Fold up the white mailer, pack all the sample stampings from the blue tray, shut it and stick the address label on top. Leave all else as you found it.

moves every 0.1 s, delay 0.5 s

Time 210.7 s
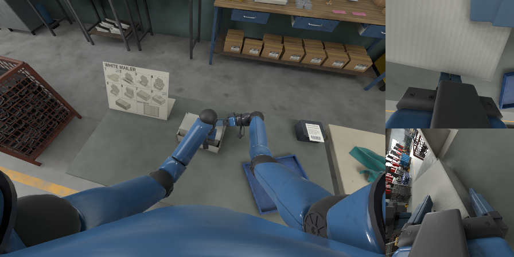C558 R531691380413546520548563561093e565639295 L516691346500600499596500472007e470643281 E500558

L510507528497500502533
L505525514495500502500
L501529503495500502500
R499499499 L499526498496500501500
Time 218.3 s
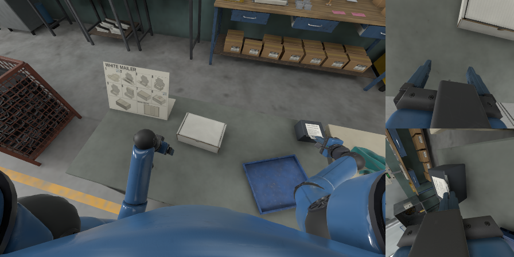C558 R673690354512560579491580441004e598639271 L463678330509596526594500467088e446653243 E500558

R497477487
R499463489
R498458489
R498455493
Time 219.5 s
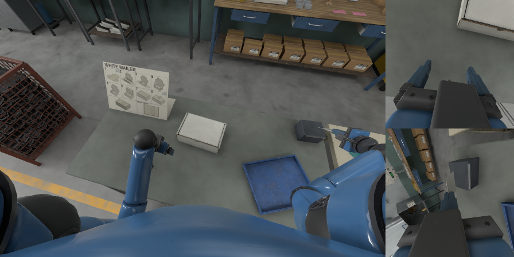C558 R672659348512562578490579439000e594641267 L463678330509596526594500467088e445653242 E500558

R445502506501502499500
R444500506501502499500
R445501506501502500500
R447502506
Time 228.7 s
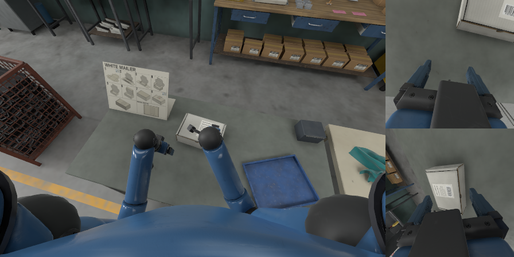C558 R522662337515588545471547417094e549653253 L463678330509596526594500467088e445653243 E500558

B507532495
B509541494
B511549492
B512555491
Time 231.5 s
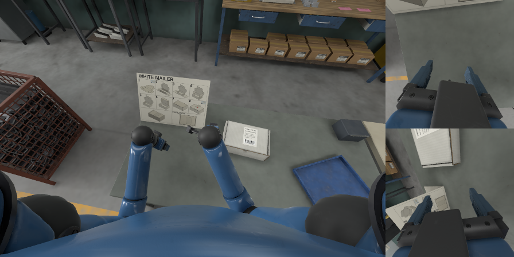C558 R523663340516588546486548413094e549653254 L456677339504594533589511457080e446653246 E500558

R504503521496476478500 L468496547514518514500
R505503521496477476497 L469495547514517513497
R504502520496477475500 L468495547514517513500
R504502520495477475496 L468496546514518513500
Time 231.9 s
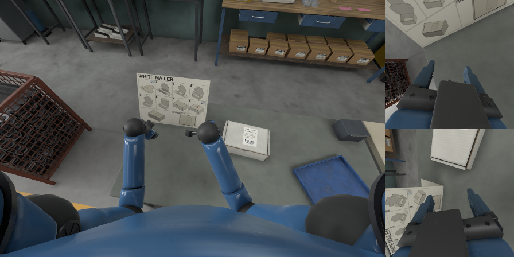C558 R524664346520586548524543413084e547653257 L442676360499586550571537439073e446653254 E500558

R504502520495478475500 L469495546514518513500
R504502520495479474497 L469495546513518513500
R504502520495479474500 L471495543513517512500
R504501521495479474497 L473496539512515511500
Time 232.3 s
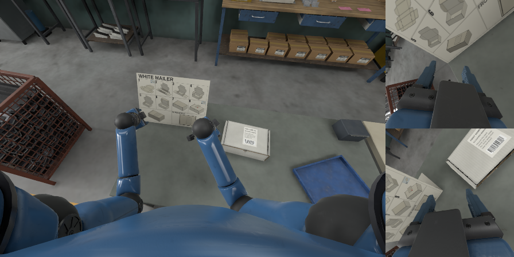C558 R526666355531580552565522427078e544652261 L428674381499574567543561434066e443652263 E500558

R504501521495479474500 L479497531510512509500
R503502520494479474500 L485497522507508507500
R502502520494478475500 L493498510504504504500
R502501520494477476500
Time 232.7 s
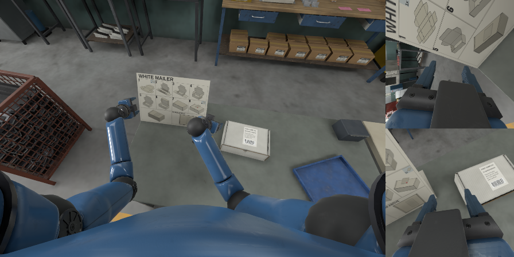C558 R527667365542570558587486453071e542651265 L414673401506560580512579440066e436648277 E500558

R502501520494477476500 L500499500
R501502520494476477503
R500503519493476479500
R500503518493477481500
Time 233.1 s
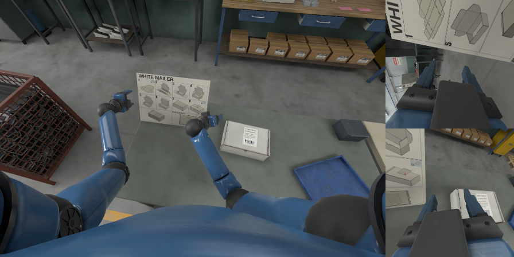C558 R529668374547557567584448485068e541650267 L406672413513550585493586450066e429641288 E500558

R500503517494478483500
R499502515495480485496
R499502512496482488500
R499502511496483490500
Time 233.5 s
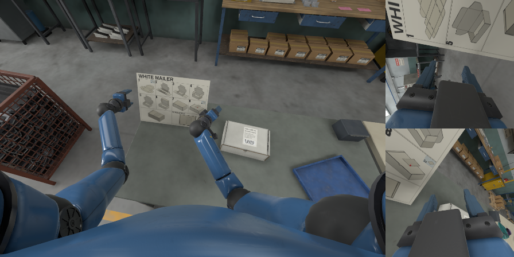C558 R529669383540549578560422518068e542650267 L406671413513550586492587451066e428641289 E500558

R499502510496484491506
R499502509497486492500
R500501505498492495500
hold
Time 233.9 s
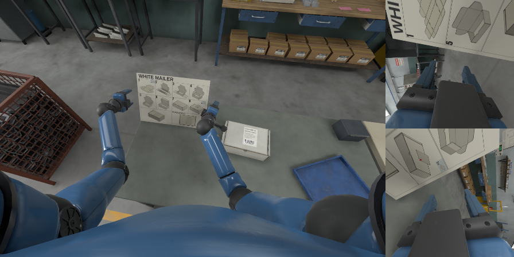C558 R529670390528548583533414538071e544650268 L406672413513550586492587451066e428641289 E500558

hold
hold
hold
hold
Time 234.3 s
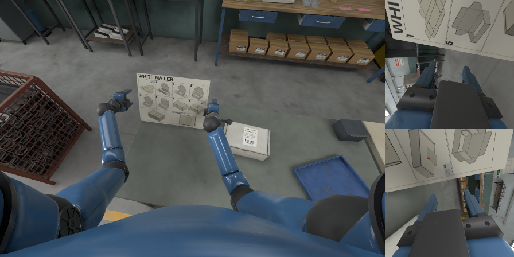C558 R529671395514549586508413549067e546650269 L406672413513550586492587451066e428641289 E500558

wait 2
R501500500 L501499500
hold
L501500499
hold
R500500499
R500502503 L501501503
R498512519 L507511519500501500500
R496520535 L514519533
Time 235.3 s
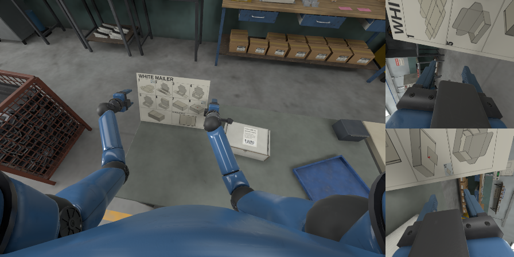C558 R529671395513550586507413549067e546650269 L406671413513550586492587451066e429641289 E500558

R493517530 L516517528
R490508516 L515510514
R488502505 L514503502
R489498500 L511498497
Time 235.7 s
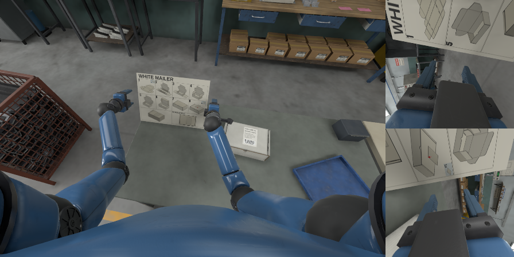C558 R529672395513550586507413549067e546650269 L407672414513550586492587451066e429641289 E500558

R492497499 L508497496
hold
hold
hold
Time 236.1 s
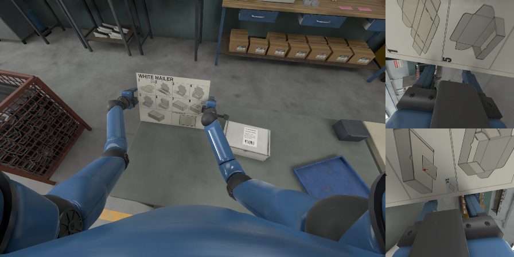C558 R526678406514550586507413549067e543646279 L413679423514550585492587451066e429634297 E500558

hold
hold
hold
hold
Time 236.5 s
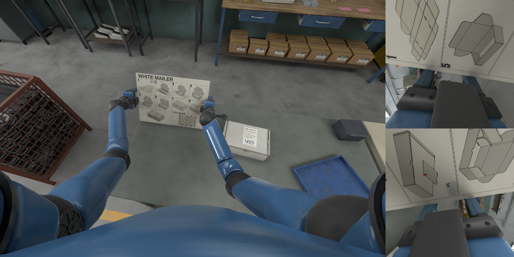C558 R525678407514550586508413549067e542646281 L414678424513550586492587451066e430635299 E500558

hold
hold
R494479498 L510482496
R497460495500498500500 L512464492500500499500
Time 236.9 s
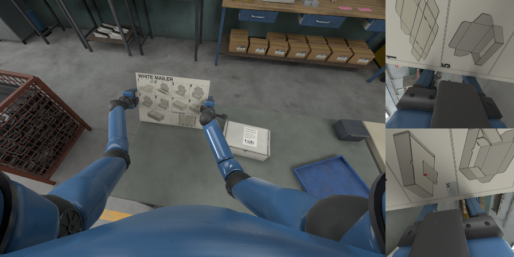C558 R525679407514550586508413549067e542646281 L414678424513550586492587451066e430635298 E500558

R500454491 L515458485500499499500
R503457487500498500500 L518459480500499500500
R506462483500497500500 L521464475500499500500
R508467481501496500500 L523470471500498499500
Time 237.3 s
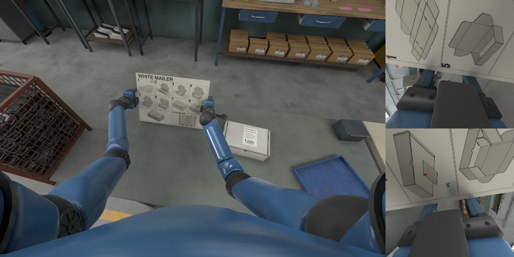C558 R525679407514550586508413549067e542646281 L414678424513550586492587451066e430635298 E500558

R509474480501496500500 L524477469501498499500
R509481480500497500500 L524483468500498500500
R509486479500497500500 L524487468500498500500
R508488481501497500500 L523489471501498499500
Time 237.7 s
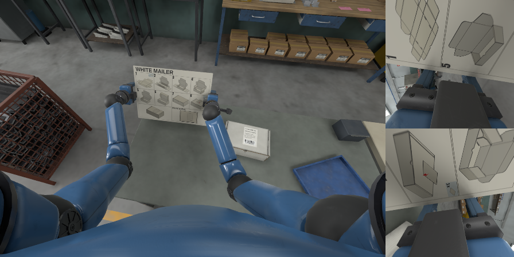C558 R528662403513550586507414550067e544647278 L416662418511550586493586450066e432640292 E500558

R502492488 L518494482
R496496496500498500500 L511498493
L508500499
hold
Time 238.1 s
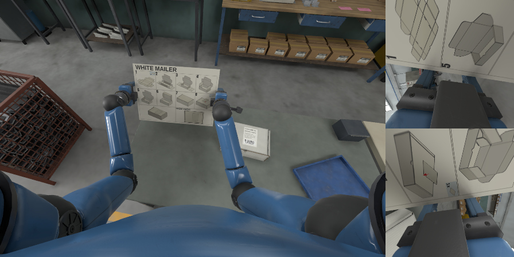C558 R535651395509550586505414550067e547650271 L423651405508551586495586450066e437646281 E500558

R492499500
hold
hold
hold
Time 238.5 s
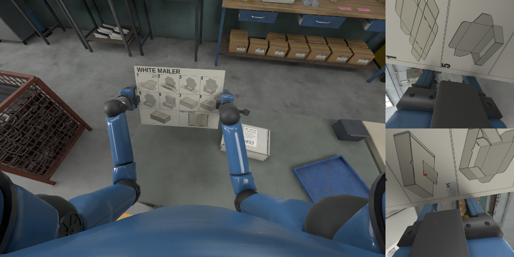C558 R539648390507550587504413549067e549651267 L427648398506550586496587450066e439649275 E500558

hold
hold
hold
B499499500
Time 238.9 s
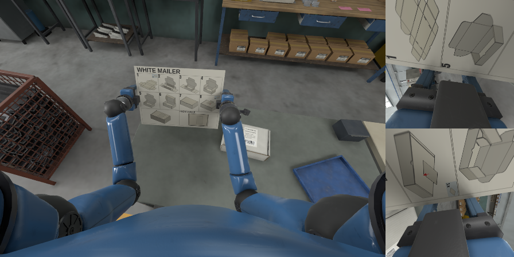C558 R539648389507550586504413550067e549651266 L427648397506550586496587450066e439649274 E500558

hold
B498498499
B497497498
B496496498
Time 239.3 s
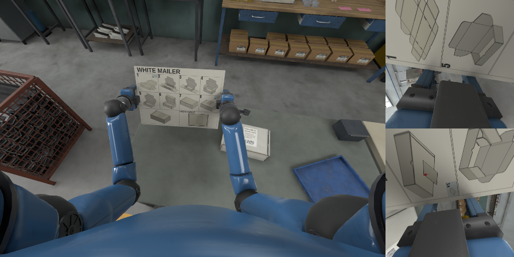C558 R539648389507550587504413550067e549651267 L427648397506550586496587450066e439649274 E500558

B496496498
B495496498
B495495498
B494494498
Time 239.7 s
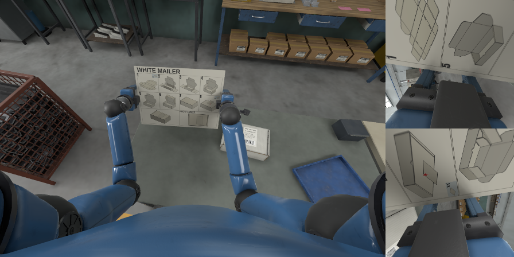C558 R539648389507550587504413550067e549651267 L427648397506550586496587450066e439649274 E500558

B494494497
B493494497
B493493497
B492493497
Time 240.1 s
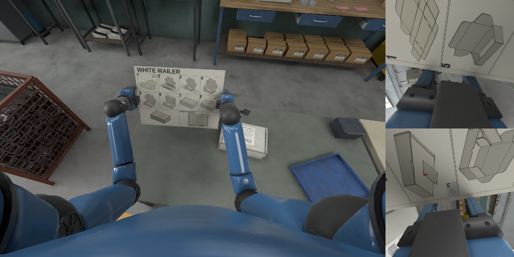C558 R539648389507550586504413550067e549651266 L427648397506550586496587450066e439649274 E500558

B492493497
B492493497
B493493497
B493493497
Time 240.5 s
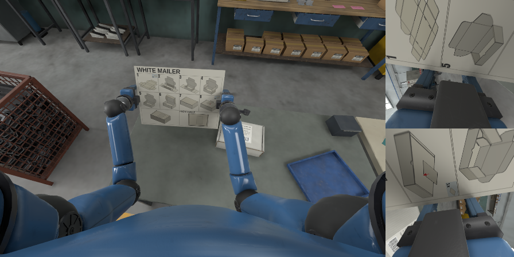C558 R539648389507550586504413550067e549651266 L427648397506550586496587450066e439649274 E500558

B492493497
B492493497
B493493497
B494494497
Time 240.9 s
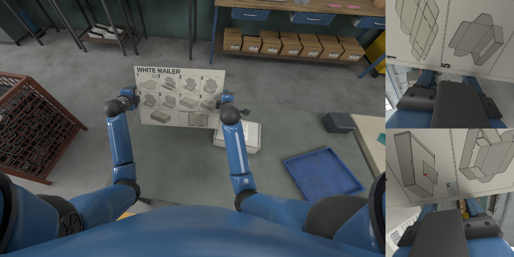C558 R539648389507550587504413550067e549651267 L427648397506550586496587450066e439649274 E500558

B494495497
B494495497
B494495498
B495495498
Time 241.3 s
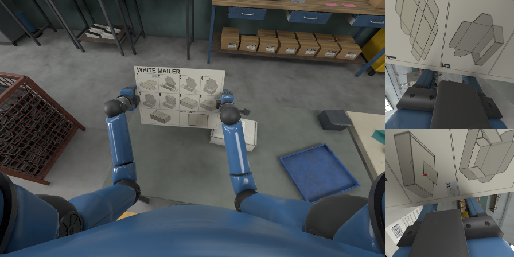C558 R539648389507550586504413550067e549651266 L427648397506550586496587450066e439649274 E500558

B496496498
B497497499
B498498499
B498498499
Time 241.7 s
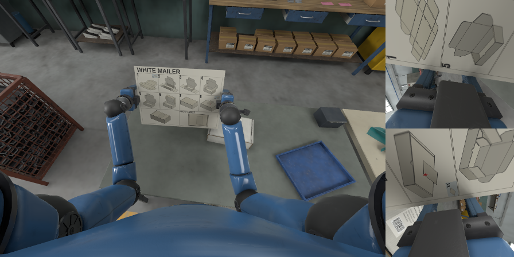C558 R539648389507550586504413550067e549651266 L427648397506550586496587450066e439649274 E500558

hold
hold
hold
B499499499
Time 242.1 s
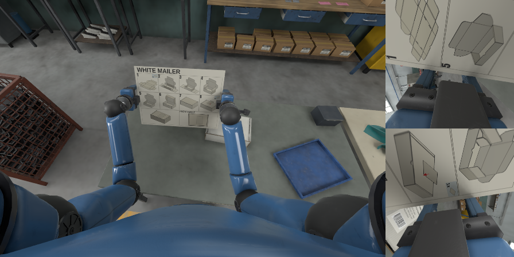C558 R539648390507550587504413550067e549651267 L427648398506550586496587450066e439649274 E500558

B498498499
B497497499
B496496499
B495496498
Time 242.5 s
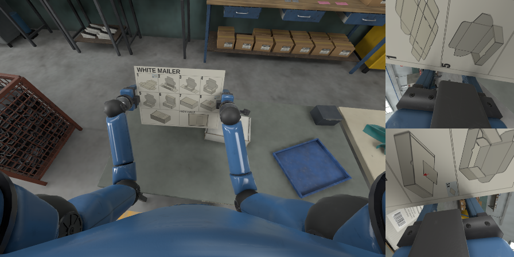C558 R539648389507550587504413550067e549651267 L427648397506550586496587450066e439649274 E500558

B495496498
B495495498
B494494497
B494494497
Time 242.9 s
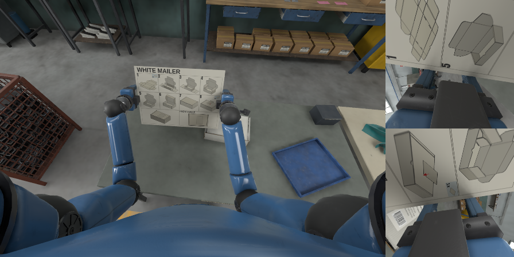C558 R539648389507550586504413550067e550651266 L427649397506550586496587450066e440649274 E500558

L509499499 B493494497
B493493497
B492493497
B492493497
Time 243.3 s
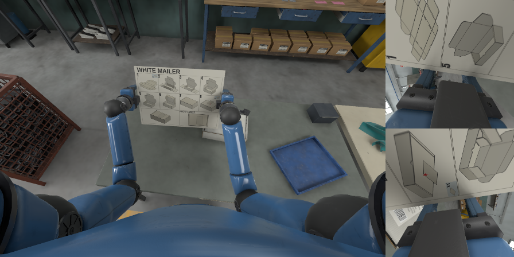C558 R539648389507550587504413550067e549651267 L427648397506550586496587450066e439649274 E500558

B492493497
B493493497
B493493497
B493493497
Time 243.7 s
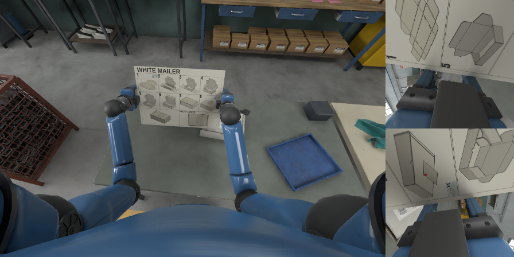C558 R539648389507550586504413550067e549651266 L427648397506550586496587450066e439649274 E500558

B493493497
B493494497
B493494497
B493494497
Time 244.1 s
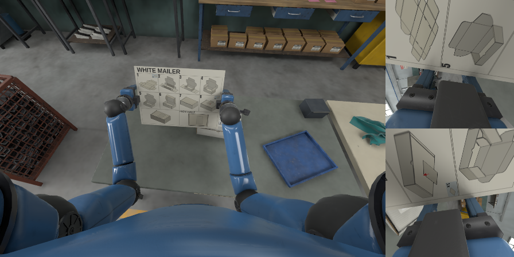C558 R539648389507550587504413550067e549651267 L427648398506550586496587450066e439649274 E500558

B494495497
B495496498
B496496498
B497496499
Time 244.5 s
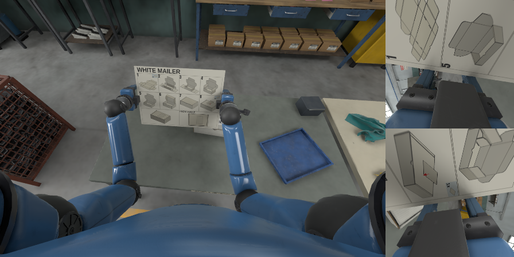C558 R539648389507550586504413550067e549651267 L427648397506550586496587450066e439649274 E500558

B497497499
B497498499
hold
B500499500
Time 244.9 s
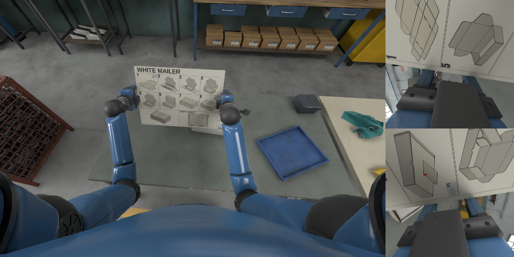C558 R539648390507550587504413550067e549651267 L427648398506550586496587450066e439649274 E500558

hold
B499499499
B498499499
B497498499
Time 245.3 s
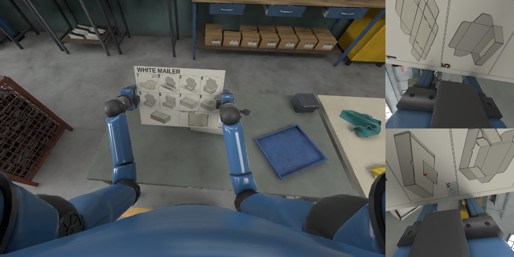C558 R539648389507550586504413550067e549651266 L427648397506550586496587450066e439649274 E500558

B497497499
B496496498
B495495498
B495495498
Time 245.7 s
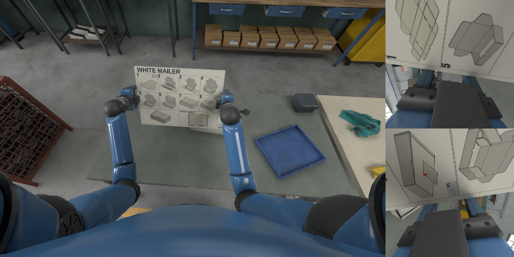C558 R539648389507550586504413550067e550651266 L427649397506550586496587450066e440649274 E500558

B494495498
B494494497
B493493497
B493493497
